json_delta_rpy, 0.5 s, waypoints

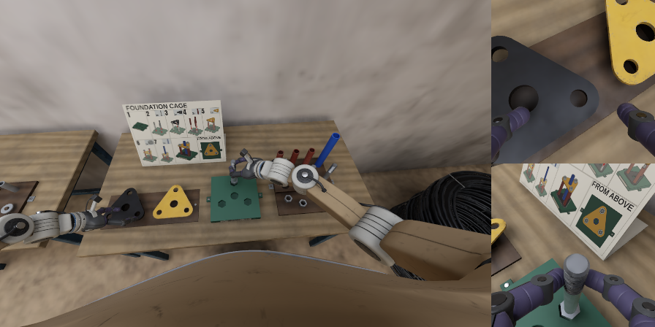R 468 8 166, 53 59 -61, 75 -67 1, 13, tips 0 -14 145, 0 16 146. L 342 443 71, 39 -36 -85, -50 -86 14, 80, tips 0 49 146, 0 -48 147. Base. Head -5 57. Camera 85 -3 774, 54 -5 -84, -9 -100 0

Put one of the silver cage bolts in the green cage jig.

{"right": {"position": {"x": -0.2, "y": 5.0, "z": -5.1}, "rotation": {"roll": 0.2, "pitch": -0.1, "yaw": 0.5}, "grip": 0.00, "thumb": {"thumb_x": 0.0, "thumb_y": 23.9, "thumb_z": -12.9}, "index": {"index_x": 0.0, "index_y": -33.2, "index_z": -19.0}}, "left": {"position": {"x": -0.6, "y": -0.3, "z": 0.4}, "grip": 0.64, "thumb": {"thumb_x": 0.0, "thumb_y": 0.2, "thumb_z": -0.8}, "index": {"index_x": 0.0, "index_y": 0.1, "index_z": 0.2}}, "base": {"forward": 0.5, "left": 0.0, "turn_left": 0.0}, "head": {"pan": 0.0, "tilt": -0.1}}
